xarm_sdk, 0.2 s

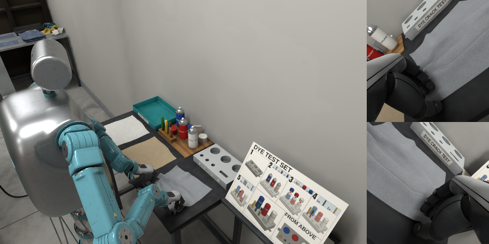R 312 -294 16, 2 0 -100, 100 3 2, 23, tips 15 27 125, 21 64 126, 4 67 126. L 306 -92 16, 3 0 -100, -100 -2 -3, 23, tips 15 -28 125, 21 -65 125, 4 -66 126. Base. Camera -84 -980 1038, 47 67 -57, 80 -59 -4
right.set_servo_cartesian([312.3, -293.8, 15.7, 178.6, 0.0, 91.5])
right.set_gripper_position(208)
right.move_thumb(15.1, 26.8, 124.9)
right.move_index(21.1, 63.9, 125.6)
right.move_middle(4.4, 66.6, 125.9)
left.set_servo_cartesian([306.0, -92.2, 15.6, -178.5, -0.3, -88.7])
left.set_gripper_position(203)
left.move_thumb(15.2, -27.7, 124.8)
left.move_index(21.1, -64.9, 125.3)
left.move_middle(4.1, -66.3, 125.8)
base.move(0.0, 0.0, 0.0)

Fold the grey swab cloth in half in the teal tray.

right.set_servo_cartesian([310.4, -294.3, 11.4, 178.7, 0.1, 91.5])
right.set_gripper_position(109)
right.move_thumb(15.2, 32.3, 124.9)
right.move_index(21.1, 57.9, 125.6)
right.move_middle(4.4, 60.6, 125.9)
left.set_servo_cartesian([305.2, -91.8, 11.6, -178.5, -0.1, -88.7])
left.set_gripper_position(115)
left.move_thumb(15.2, -32.3, 124.7)
left.move_index(21.1, -59.9, 125.3)
left.move_middle(4.1, -60.3, 125.8)
